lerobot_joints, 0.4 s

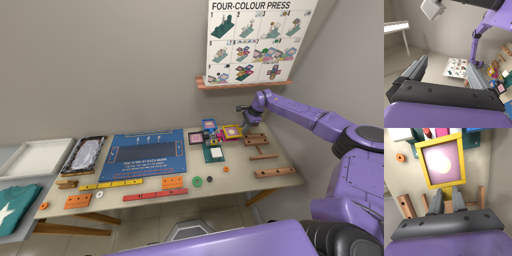R joints 98 58 68 77 82 87 -101, 567 -375 975, 1 17 -99, 100 0 1, 23. L joints 152 125 83 138 16 -74 80, 215 252 1434, 14 -97 20, 0 -20 -98, 94. Torso joints 826. Base. Head -8 49. Camera 127 -11 1539, 65 -10 -75, -15 -99 0
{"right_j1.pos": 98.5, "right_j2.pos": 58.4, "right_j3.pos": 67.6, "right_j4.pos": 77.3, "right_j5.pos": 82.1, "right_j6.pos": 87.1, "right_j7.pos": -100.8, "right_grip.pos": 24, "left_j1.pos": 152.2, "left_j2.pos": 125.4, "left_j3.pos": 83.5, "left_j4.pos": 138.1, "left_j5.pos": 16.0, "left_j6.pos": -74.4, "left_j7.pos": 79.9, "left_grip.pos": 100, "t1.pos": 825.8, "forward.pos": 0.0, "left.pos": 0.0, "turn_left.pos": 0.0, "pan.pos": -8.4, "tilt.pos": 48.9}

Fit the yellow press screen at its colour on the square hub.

{"right_j1.pos": 101.2, "right_j2.pos": 52.7, "right_j3.pos": 66.0, "right_j4.pos": 82.4, "right_j5.pos": 81.5, "right_j6.pos": 90.2, "right_j7.pos": -126.3, "right_grip.pos": 0, "left_j1.pos": 152.3, "left_j2.pos": 125.5, "left_j3.pos": 83.5, "left_j4.pos": 138.1, "left_j5.pos": 16.0, "left_j6.pos": -74.4, "left_j7.pos": 79.9, "left_grip.pos": 100, "t1.pos": 825.8, "forward.pos": 0.0, "left.pos": 0.0, "turn_left.pos": 0.0, "pan.pos": -8.4, "tilt.pos": 48.9}
